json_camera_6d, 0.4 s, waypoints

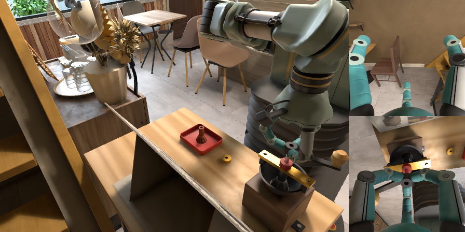R 235 72 477, 7 82 57, 7 -57 82, 16, tips 0 -16 132, 14 8 132, -14 8 132. L 446 63 136, -73 48 -48, -66 -69 31, 142, tips 0 82 147, 71 -41 147, -71 -41 147. Base. Camera 540, -7 -82 -57
{"right": {"position": [0.235, 0.072, 0.477], "rotation": [-0.995, 0.020, 0.094, 0.066, -0.573, 0.817], "gripper": 0.016, "thumb": [0.000, -0.016, 0.132], "index": [0.014, 0.008, 0.132], "middle": [-0.014, 0.008, 0.132]}, "left": {"position": [0.446, 0.063, 0.136], "rotation": [0.185, -0.541, -0.820, -0.656, -0.690, 0.307], "gripper": 0.142, "thumb": [0.000, 0.082, 0.147], "index": [0.071, -0.041, 0.147], "middle": [-0.071, -0.041, 0.147]}, "base": [0.000, 0.000, 0.000]}

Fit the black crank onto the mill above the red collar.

{"right": {"position": [0.237, 0.083, 0.485], "rotation": [-0.995, 0.021, 0.095, 0.066, -0.572, 0.818], "gripper": 0.001, "thumb": [0.000, -0.001, 0.121], "index": [-0.006, -0.003, 0.115], "middle": [0.007, -0.004, 0.114]}, "left": {"position": [0.446, 0.063, 0.136], "rotation": [0.185, -0.542, -0.820, -0.656, -0.689, 0.307], "gripper": 0.142, "thumb": [0.000, 0.082, 0.147], "index": [0.071, -0.041, 0.147], "middle": [-0.071, -0.041, 0.147]}, "base": [0.000, 0.000, 0.000]}
